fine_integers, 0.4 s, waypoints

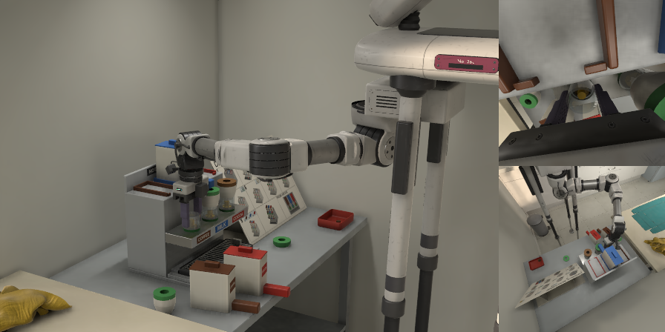R 706 174 178, 1 0 -100, -2 -100 0, 47. Base. Camera -329 1718 878, 46 -84 -28, -88 -48 0
70629,17375,17831,31411,-323,134,4692,0,0,0

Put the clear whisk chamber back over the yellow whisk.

70627,17386,17831,31409,-320,123,6792,-4,-2,0
